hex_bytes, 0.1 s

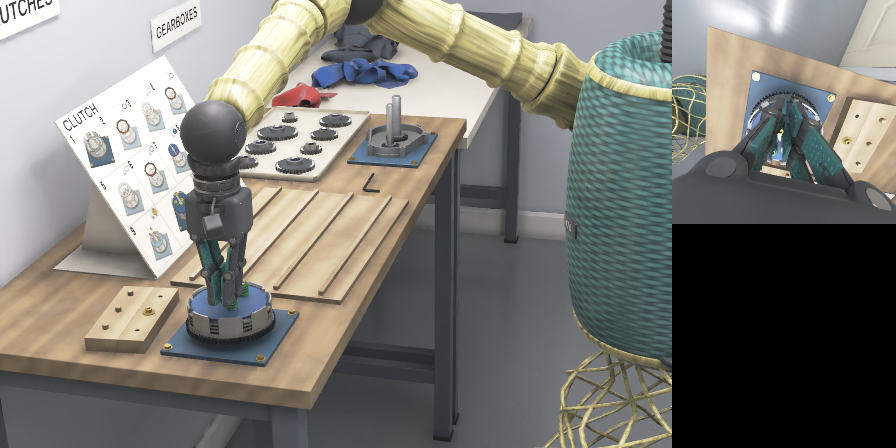R -180 694 1419, 0 100 0, -96 0 29, 8. Base. Camera 793, -1 39 92, 100 3 0

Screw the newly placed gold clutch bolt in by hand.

800800800800800800CB5800800800
